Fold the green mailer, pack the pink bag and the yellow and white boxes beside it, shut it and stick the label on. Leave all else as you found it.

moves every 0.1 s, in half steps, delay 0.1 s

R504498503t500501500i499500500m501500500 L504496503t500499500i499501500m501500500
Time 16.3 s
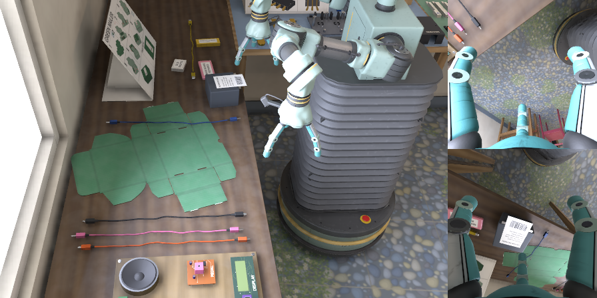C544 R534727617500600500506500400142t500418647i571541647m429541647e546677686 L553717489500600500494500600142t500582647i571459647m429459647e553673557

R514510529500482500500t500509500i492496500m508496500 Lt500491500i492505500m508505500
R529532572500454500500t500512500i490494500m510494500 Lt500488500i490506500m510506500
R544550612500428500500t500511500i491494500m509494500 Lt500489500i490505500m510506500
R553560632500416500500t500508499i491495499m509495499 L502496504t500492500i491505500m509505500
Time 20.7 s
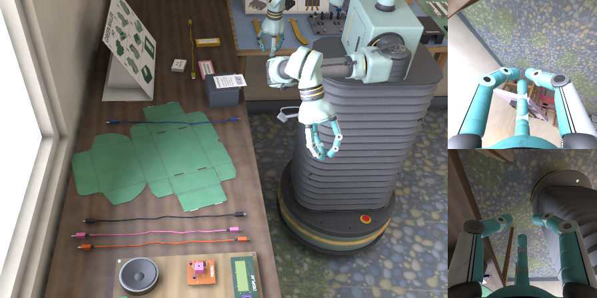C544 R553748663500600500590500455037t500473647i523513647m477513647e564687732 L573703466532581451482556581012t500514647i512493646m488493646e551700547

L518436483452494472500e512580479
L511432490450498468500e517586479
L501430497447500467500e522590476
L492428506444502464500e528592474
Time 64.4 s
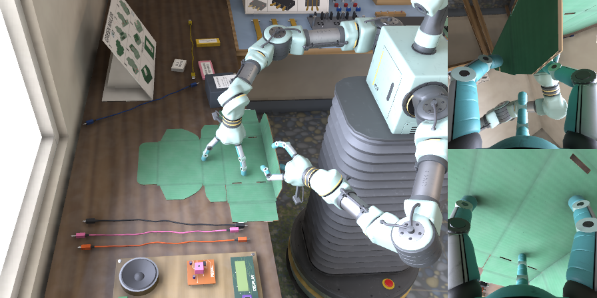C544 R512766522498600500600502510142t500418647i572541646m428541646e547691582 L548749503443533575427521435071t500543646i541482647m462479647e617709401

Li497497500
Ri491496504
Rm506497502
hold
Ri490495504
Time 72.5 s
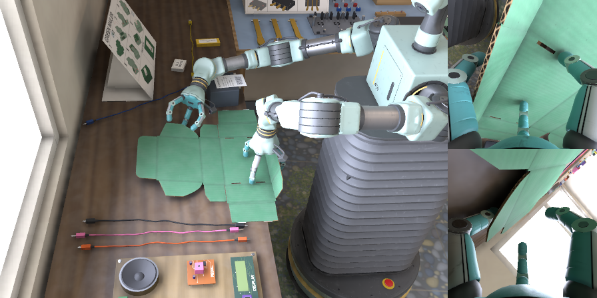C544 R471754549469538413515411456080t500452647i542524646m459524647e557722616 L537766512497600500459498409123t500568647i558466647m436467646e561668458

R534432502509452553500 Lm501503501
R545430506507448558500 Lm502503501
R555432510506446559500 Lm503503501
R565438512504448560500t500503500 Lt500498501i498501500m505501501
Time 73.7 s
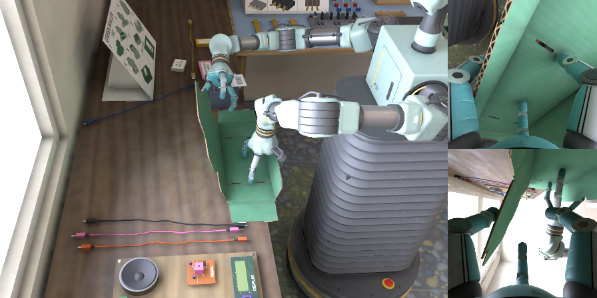C544 R505734553503535406596471493080t500452647i542524646m459524647e566721638 L536766512497600500459498409114t500566646i551470647m439466645e561668458

R547556478505474535500 Li501500500
R537560470508482536500t500503499 Li501500500m507503502
R527562463511494537500 Lt500497501
R518560458512502536500 Li501500500m506503502
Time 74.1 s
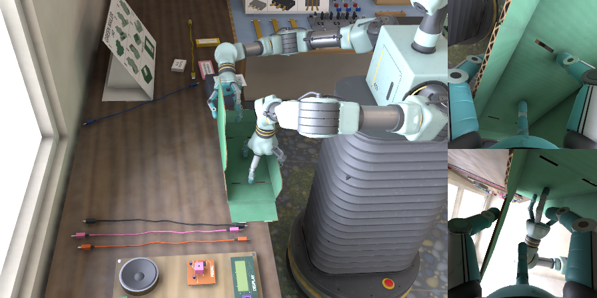C544 R512744549506540409600493504080t500453647i542524646m459524647e569725638 L536766512497600500459498409115t500566646i553469647m438466645e561668458

R514560460513506533500
R511556466511506528500 Lt500502501i505497500m504501502
R507550477t500503500
R505546487504502509500
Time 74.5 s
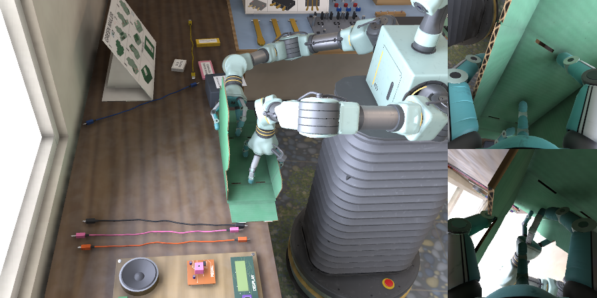C544 R514754543496546411600510501080t500452647i542524646m459524647e571730638 L536766512497600500459498409118t500566646i556468647m438466646e561668458

R501542493
R501538497
R501534497
R502528495499502498500i511501501
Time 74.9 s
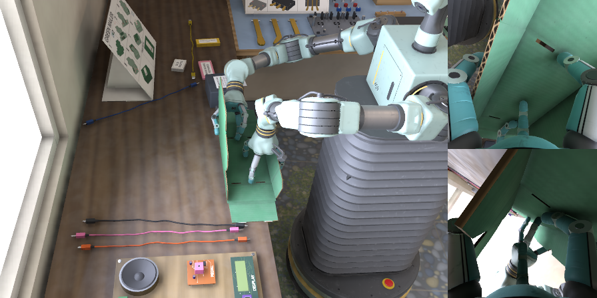C544 R514758543496548412599511501073t500451647i529523645m459524647e572731638 L537766512496600500459498409120t500567646i557467647m438467646e561668458

Ri516503502
Rt500504499i519505502
Ri522505502
Ri524505501 Lt500496501i496502500m507501501
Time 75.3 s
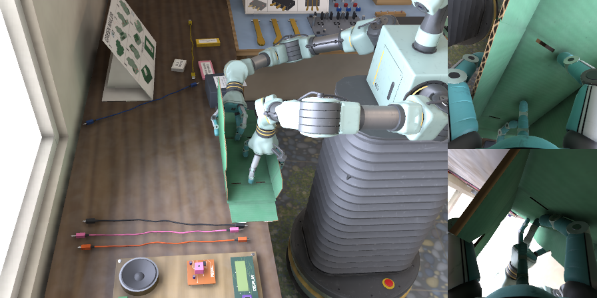C544 R513758543496548412599511501073t500452646i528524646m459524647e571731637 L537766512497600500459498409120t500567646i557467647m438467646e561668458

Ri527505501 L511490495t500492501i491505501m512504502
R504520494i529505500 L514446496t500488501i487508501m516507502e513458494
Rt500504500i531505500 L514402491504502494500t500488501i488507500m517508502
Ri532505499 L509370487506502499500t500493500i491505500m511506501
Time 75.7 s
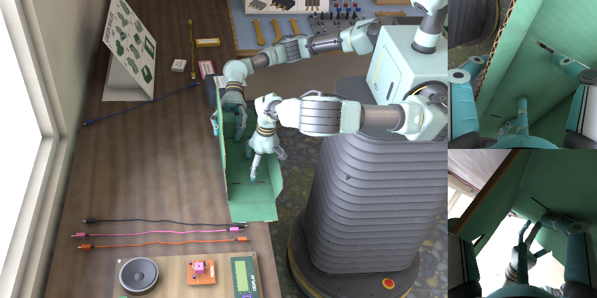C544 R513758543496548413600510501074t500452646i530525646m459524647e571731637 L538759512499600500458500409094t500556647i546474648m452472648e563662457

Ri534504498 L504372456514508502500t500507499i501500499m499499499
Ri535504497 L499406445516508506500t500502499i500500499m503501499
Ri537505497 L497448455512508503500t500492499i501500499m503502499
Ri538505496 L499482478t500486500m508505500
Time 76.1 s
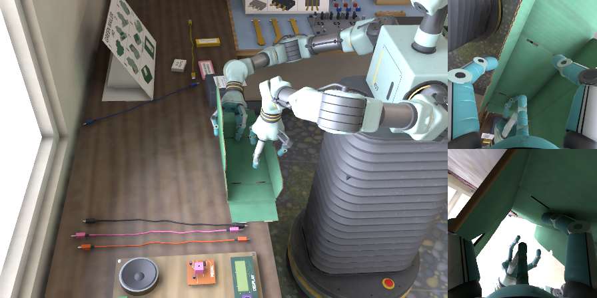C544 R513758543496548413600510501076t500452646i533525647m459524647e571731637 L538742505497600508455506411089t500555646i544475647m456475647e571654444

Rt500505500i539504495 Lt500489500m504502500
Ri539504494 L500500500500500500500t500495500m504502500
Ri540504494 Li495502500m503502499
Ri541504494 Lt500495499i490505499m508505498
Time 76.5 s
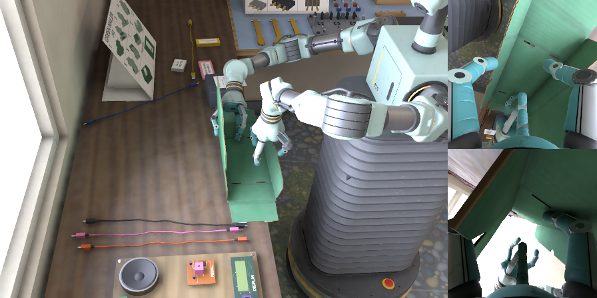C544 R513758543496548412600509500076t500452647i535525647m459524647e571731637 L538742504497600509454506411077t500545646i543475646m461478647e572655443

Ri541504493 Lt500499500i496502500m501500500
R500498500500500500500i542504493 Lt500498500i498501500m501501500
Ri543504492 Lt500496500i495503500m504502500
Ri542504492 Lt500492499i490506498m510506498
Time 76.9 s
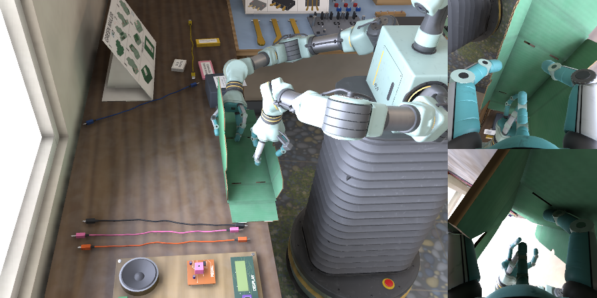C544 R513756542497549413600508501080t500453647i543523646m459524647e570730637 L538742504497600509454506411067t500541646i537478646m465480646e572655443

Lt500493499i489506498
Rt500503500i536505493 Li492505498
Ri535505493 Lt500508501i508495502m490494502
Ri534506494
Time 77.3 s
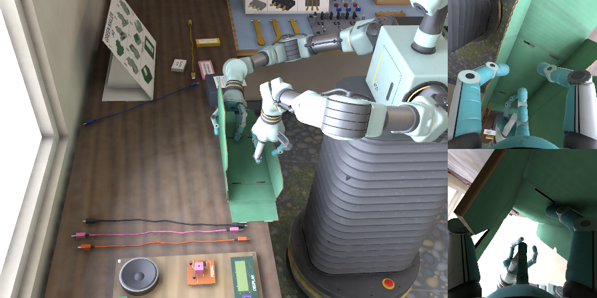C544 R513756542497548412600507501081t500453647i545523646m459524647e571730637 L538742504497600509454506411053t500537646i529483645m471484645e572654443

Rt500503499i533506494
Rt500502499 L497490475508504503500i504498500e517508466
Ri532506495 L491472425527514510500e561528394
Ri531506495 L484458375543522517500e607560333
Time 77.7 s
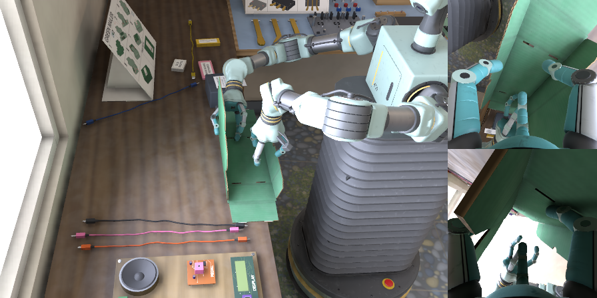C544 R513756542497547412600508501081t500452646i545523646m459524647e571730637 L537740501496599513452509413071t500543646i538478646m462478647e575655438

L481474346557528522500e631602317
Ri530507496 L478504340562532524500
L465536364563534526500
Ri529507496 L449556396563534526500
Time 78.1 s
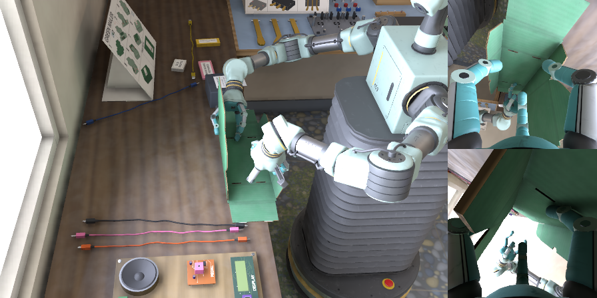C544 R513756542497548412600508501081t500452646i545523646m459524647e571730637 L532739476490587548435531430072t500544646i538478646m462478647e596675410

Ri528507496 L435566437561532527500
Rt500502500 L429566480553528524500
Ri527507497 L425562515546524523500
Ri527507497 L437552530534518517500e437600558
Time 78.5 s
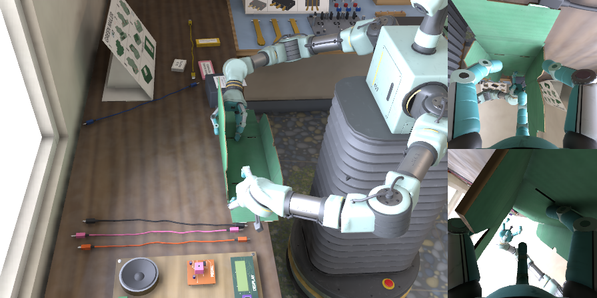C544 R513756542497548412600508501081t500452646i544523646m459524647e571730637 L521750470491565575421541455072t500544646i538478646m462478647e593695411

Ri526507497 L460532523523510511500e460574543
hold
Ri526507498
Ri525507498
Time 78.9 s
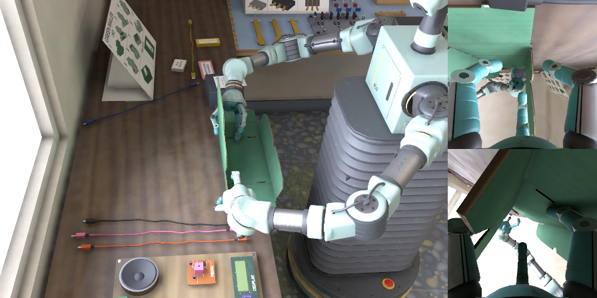C544 R513756542497548412600508501081t500452646i544524647m459524647e571730637 L516754473491557582417541463072t500544646i538478646m462478647e589704416

R502512504
Ri524507498 L503500505
L505510529
L509522558e495534513
Ri524507498 L531520567e512542501
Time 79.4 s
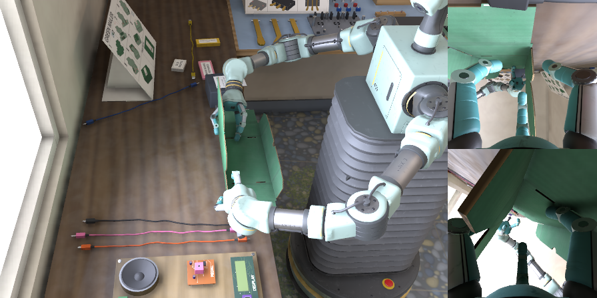C544 R513756542497548412600509501081t500452646i543524647m459524647e571730637 L516755475491557582417541462072t500544646i538478646m462478647e589705416

Ri523507498 L555512561e533544487
L567500555500504500500e537530480
L565496563500506500500
Ri523507498 L549494576500510500500
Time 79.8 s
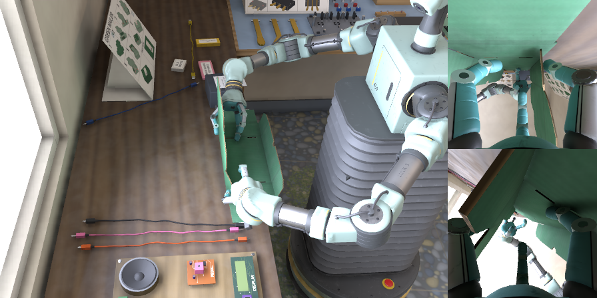C544 R513756542497548412600509501081t500452646i543524647m459524647e571730637 L524757486492557582416541463073t500545647i538478646m462478647e595711413

Ri522507498 L529494586
L505496590500492500500
Rt500502501 L484498589500474500500
Ri522506498 L465498580500454500500e475490516
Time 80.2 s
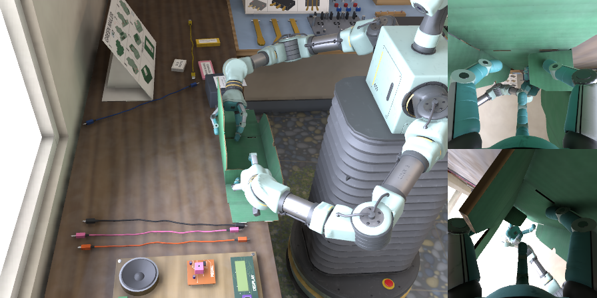C544 R513756542497548412600509501081t500452647i543524647m459524647e571730637 L528757499492558581417541463072t500545646i538478646m462478647e592712415

Ri521506498 L453498569500446500500t500499500
L460496547501458502500
L477496526501476502500
Rt500502499
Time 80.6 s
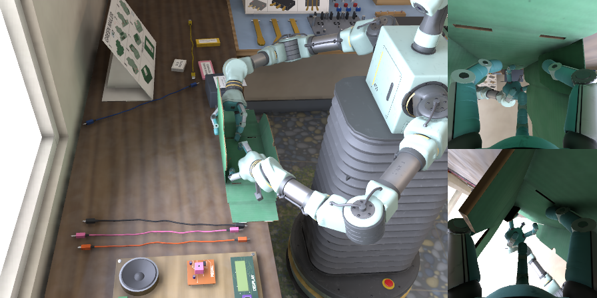C544 R513756542496548412600509501081t500452647i543524647m459524647e571730637 L521757510471558576429541442072t500543646i538478646m462478647e588709418

Ri520506498 L500498500500498500500
L518498487500514500500
Ri520505498 L537496470500528500500
L550496446500538500500
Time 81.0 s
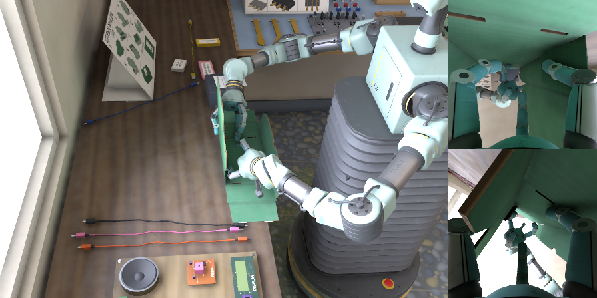C544 R513756542497548412600509501080t500452647i542524647m459524647e571730637 L522757510472558577428541443071t500543646i538478646m462478647e590710417

L550494424500540500500
Ri520505498 L540496397500532500500
L529496374503524501500e545494468
Ri519505498 L526496362502518504500
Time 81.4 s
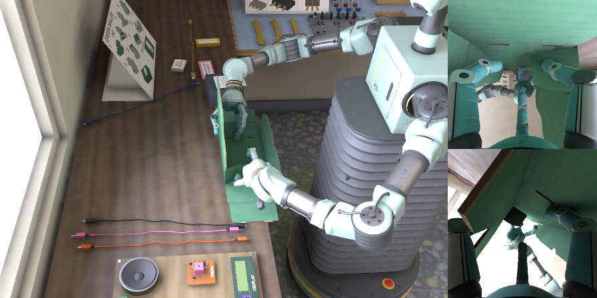C544 R513756542497548413600509501080t500452647i542524647m459524647e571730637 L530757496489558581418541459072t500543646i538478646m462478647e597711411

L529496363502518510500
Rt500502499 L548498394503524534500
L566498429506534559500
L585498465506540579500e599536467
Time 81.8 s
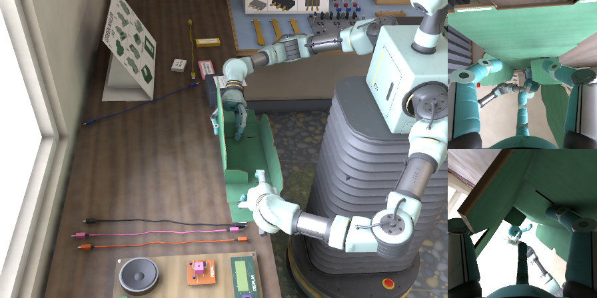C544 R513756542497548413600509501081t500452646i542524647m459524647e571730637 L535756474492555583410532470072t500543646i538478646m462478647e609710405

L587496484507542585500e602548477
R502510504t500502500i518505498 L576498493507536576500e587550488
L557498495506528559500e566542496
L545498497506522546500e549538501
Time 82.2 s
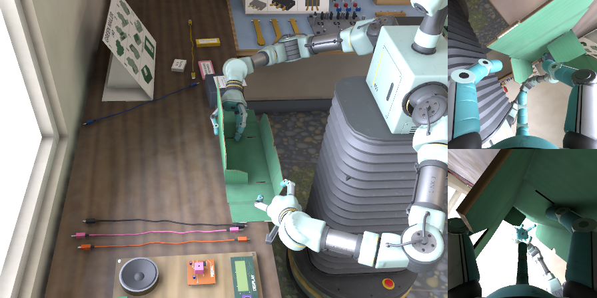C544 R513756542497548413600509501081t500452646i542524647m459524647e571730637 L549756471488547588401488493072t500543646i538478646m462478647e625717401

L540498501505520540500e542546509
L536498501504516536500e539558517
Rt500502501i518505499 L525498502502510523500e527548516
Ri517504499
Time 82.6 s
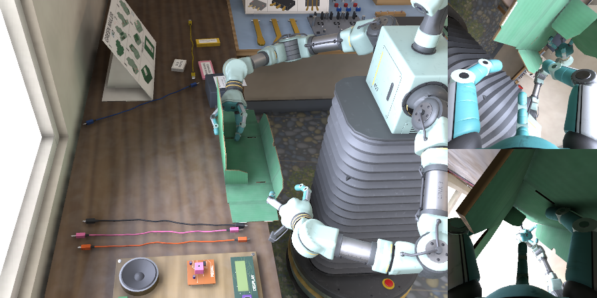C544 R513756542497548413600509501081t500452646i542524646m459524647e571730637 L555756470487541590406465503072t500543646i538478646m462478647e632725403

hold
Rt500503500
hold
hold
L496496524e489522514
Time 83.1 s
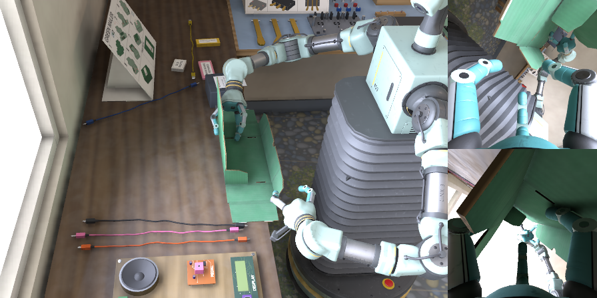C544 R513756542497548413600509501080t500452647i542524646m459524647e571730637 L556756470487541590407463503072t500543646i538478646m462478647e633726403

Ri516504500 L489496558e479548530
L482494585e467570547
L476492595e458578557
L460486576e444562555
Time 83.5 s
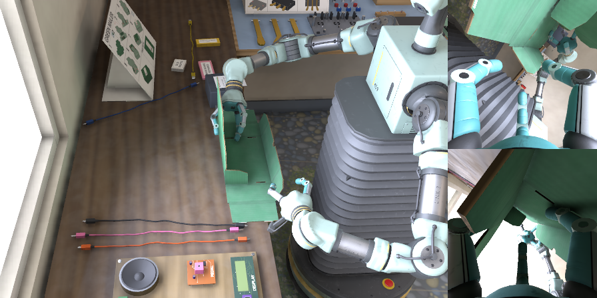C544 R513756542497548413600509501080t500452647i542524647m459524647e571730637 L554755481487541590407463504072t500543646i538478646m462478647e629736409

L440480546
Rt500502499 L428476529
L425476533
L436478552
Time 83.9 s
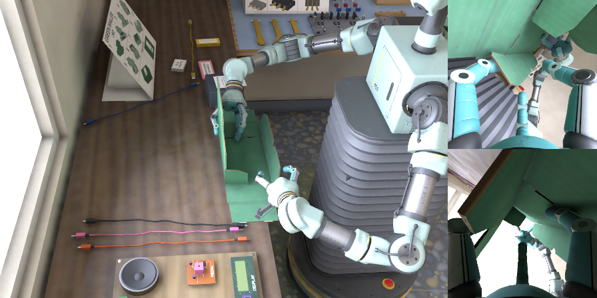C544 R513756542497549413600509501080t500452646i542524647m459524647e571730637 L543752489487541590407463504072t500543646i538477646m462478647e617740416

L448478568
Rt500503500i516503499 L467484580501504502500i499502500
L485492586501508502500
L508500584501516502500
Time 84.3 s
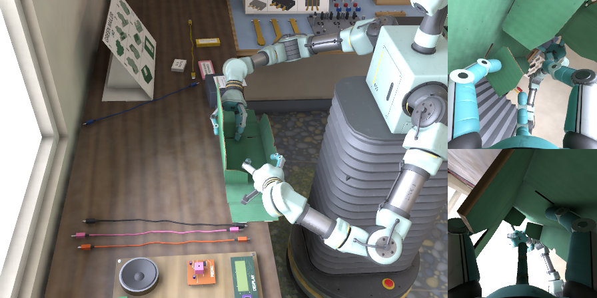C544 R513756542497549413600509501080t500452646i542524647m459524647e571730637 L536750501489541591407463506072t500543646i539477646m462478647e606742424

L532510578500524500500i498502501
L535512556500522500500
L526508532
Li499500500
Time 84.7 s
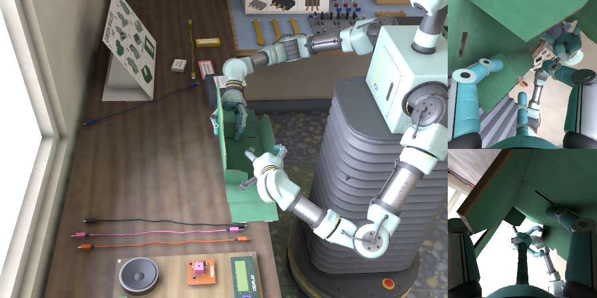C544 R513756542497549413600509501080t500452646i542524647m459524647e571730637 L540752511500541591409463516071t500543646i538479647m462478647e603744429

L504498503
L485492476500492500500i500499500
L464482442500482500500
L464480404500476500500i500498500
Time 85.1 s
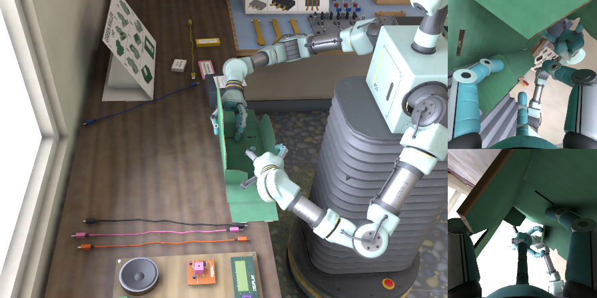C544 R513756542497548413600509501080t500452646i542524647m459524647e571730637 L538751508497541591408463513071t500543646i537480647m462478647e603744427

L485486379502478499500
Ri515503499 L522502386510474489500i501499500
L552516412524466476500
L574524450538456463500
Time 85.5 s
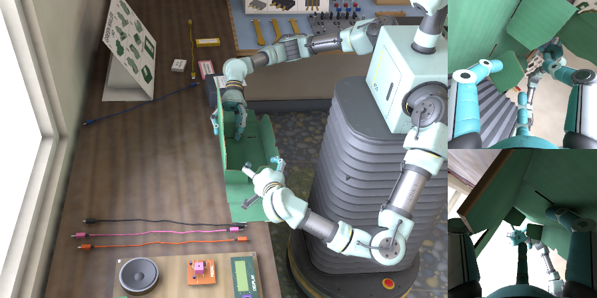C544 R513756542497549413600509501080t500452646i542524647m459524647e571730637 L539750490484536592405468497071t500543646i538478647m462478647e615741418

L583530479545448455500
L587530497549446453500e658528488
L588532503550444450500
Rt500503500 L588536505550446450500
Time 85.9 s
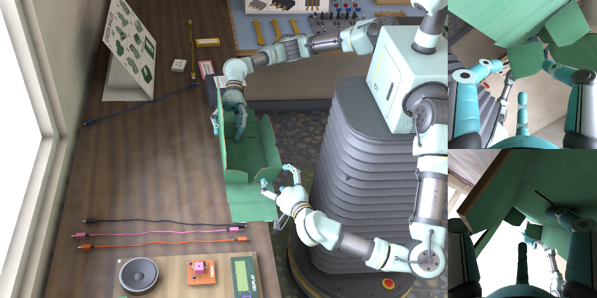C544 R513756542497549413600509501080t500452646i542524647m459524647e571730637 L552755487463519591407499462071t500543646i538478647m462478647e642746415

L587544506550446452500
L564564505540456462500
L537584503526472475500e578554572
Ri515503499 L512574501e535552565
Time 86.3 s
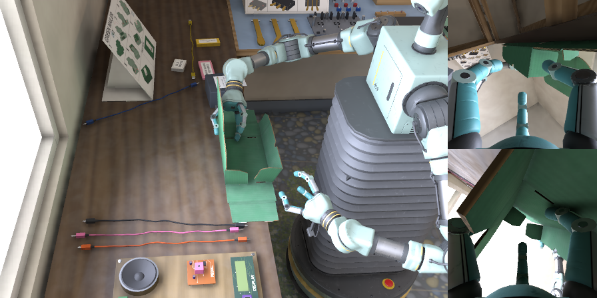C544 R513756542496549413600509501080t500452647i542524647m459524647e571730637 L563765487443509582424532443071t500543646i538478647m462478647e664751422

L501546502505496496500
hold
Rt500503500
hold
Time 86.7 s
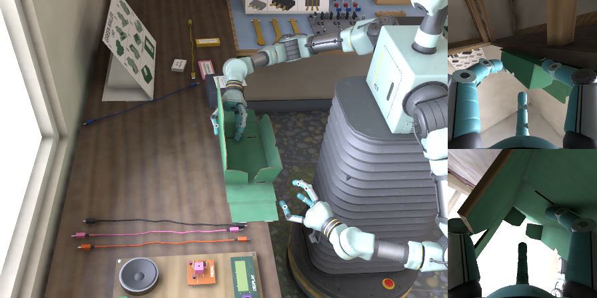C544 R513756542497549413600509501080t500452647i542524647m459524647e570730637 L563771487442509581426534442071t500543646i538478647m462478647e666756428

hold
hold
hold
L502498499
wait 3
R501516502 L525496484500486500500t500502500i501499500m499499500
R501522502 L548496466500470500500t500510500i509495500m492495500
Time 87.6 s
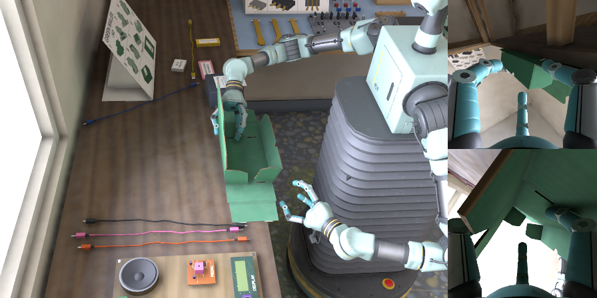C544 R513756542497549413600509501080t500452647i542524647m459524647e571730637 L563771487441509581426534442072t500543646i538478647m462478647e667755428

R502530504i515502499 L569498454500460500500t500510500m491495500e629492559
R503534501 L571498454500458500500m493496500e629494577
L550498466498470501500
Ri520502499 L525498482
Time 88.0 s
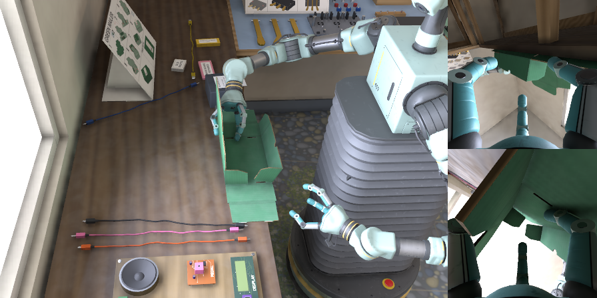C544 R513757543496549413600509501077t500452647i536524647m459524647e570730637 L573771479425509566440534428090t500553646i546473647m454473647e688754437

Ri523502499
Ri524502499
Ri526502499 L500500500
Ri527502498
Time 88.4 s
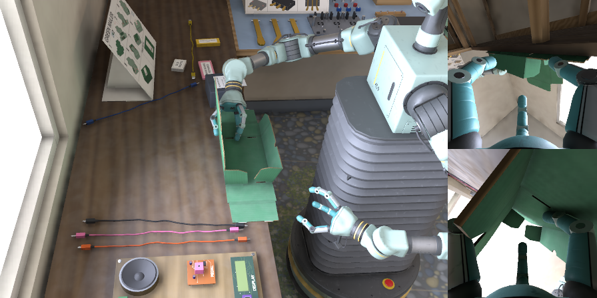C544 R513758543497550414600508501076t500452647i535525646m459524647e570730637 L575771477423509563443533425091t500553646i546473647m453473647e689754439

Rt500503499i528502498
Ri529502498 L500500500
Ri530501498 L499504498498498496500
Ri531501497 L496510495497496495500
Ri532501497 L494514492496494491500e498498496
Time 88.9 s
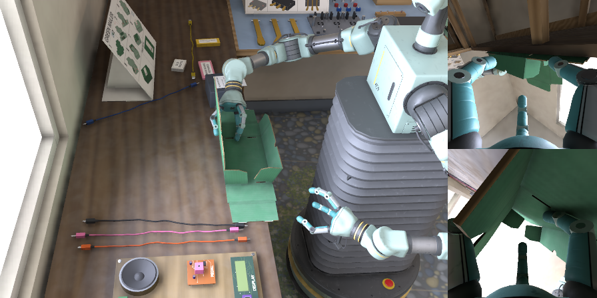C544 R513758543497550414600508501077t500452646i536524647m459524647e570729637 L575772477422510562444534424091t500553646i546473647m453473647e689753438

Rt500503500i533501497 L493520490495494489500e498498496
Ri534501496 L491522486494492487500e497498495
Ri535501496 L492526482494490487500e498496490
Ri536501496 L489528476491488486500e496494486
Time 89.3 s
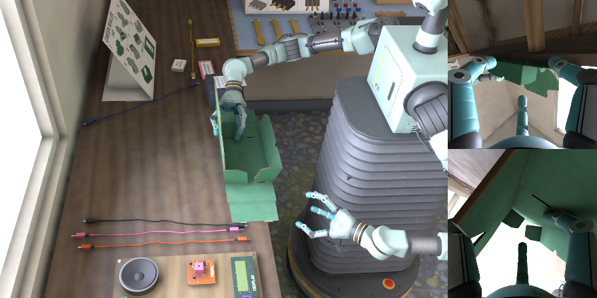C544 R513758543497550414600508501077t500451646i536524647m459524647e570729637 L573776475421518558450535421091t500553646i546473647m453473647e689753438

R504528498i536501495 L487528473491486486500e495492485
Rt500504500i537502495 L486526469490484487500e494490483
Ri538502495 L483524464490482487500e494490483
Ri539502495 L481520460489480490500e494490483
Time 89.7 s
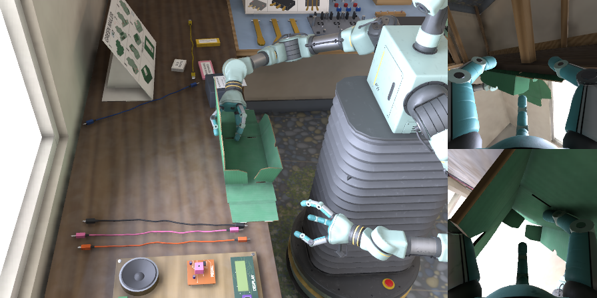C544 R513757543497550413600508501077t500451647i537524647m459524647e570729637 L571781469417527550460534415091t500553646i546473647m453473647e688752435

Ri539502494 L481516458489478492500e493490481
Rt500504500i540502494 L481508458489478496500e493488479
Ri541502494 L479500459492478502500e493488479
Ri542503493 L479492459492480506500e493488479
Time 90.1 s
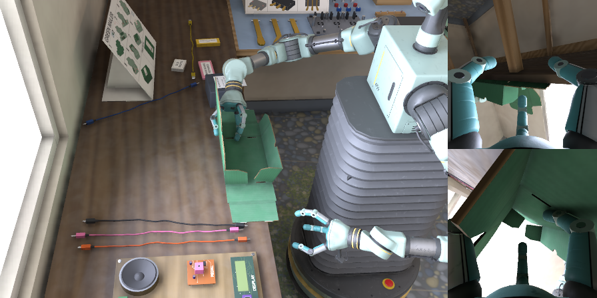C544 R513757543497550413600507501077t500452647i537523647m459524647e570730637 L567783462413532537472530409091t500553646i546473647m453473647e686750432

L480486463493482510500e493488481
Rt500504500i543503493 L481478469494484511500e493488481
Ri544503492 L483470477498488514500e494488483
L485464487500492518500e494488483
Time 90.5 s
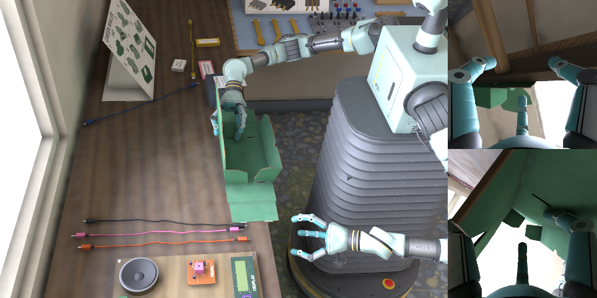C544 R513757543497550413600507501077t500452647i538523647m459524647e570730637 L564780456408527528479525406091t500553646i546473647m453473647e685748428

Ri545503492 L489460496501496522500e494488483
L494456507503502521500e495484480
Ri546504491 L500456518504508522500e495484480
L504456527506514522500e493484479
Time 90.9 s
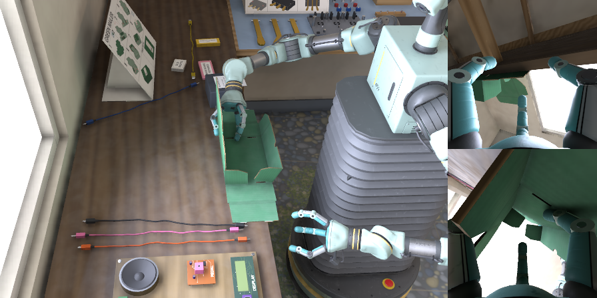C544 R513757543497550413600507501078t500452647i538523647m459524647e570730637 L562773456405515528476524406091t500553646i546473647m453473647e684745425

R502530499i547504491 L509460538507520519500e493484481
L514464544508524516500e493484481
Ri547505490 L520468552508528512500e493484481
Ri548505490 L525476554507530510500e492484484
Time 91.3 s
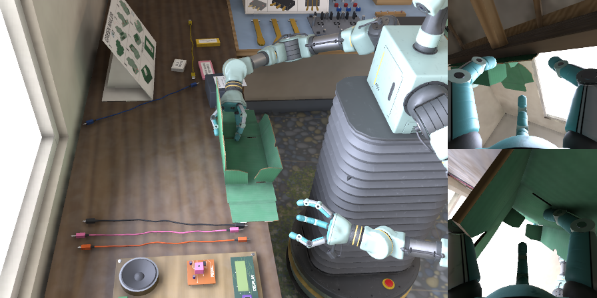C544 R513757543497550413600507501078t500452647i539523647m459524647e570730637 L565766463408504540462525411091t500553646i546473647m453473647e683743422

L531482556505532506500e492484484
Rt500504499i548505489 L535488556506534504500e492484484
Ri549505489 L537496556504534500500e492486484
L538500553503534496500e492488484
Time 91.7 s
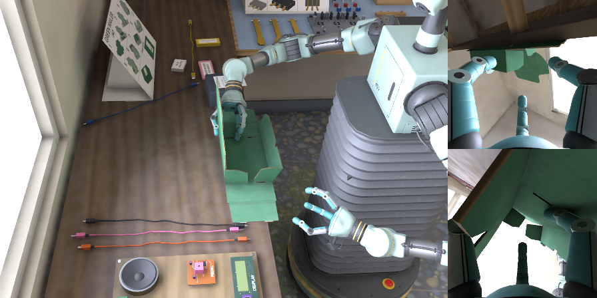C544 R513757542497549413600507501078t500452646i539523647m459524647e570730637 L571764473417500556446527421091t500553646i546473647m453473647e682740419

L539504550502534495500e493488486
L541508545500532491500e494488487
L538512540500528491500e495488489
L536514534498526490500e495490489
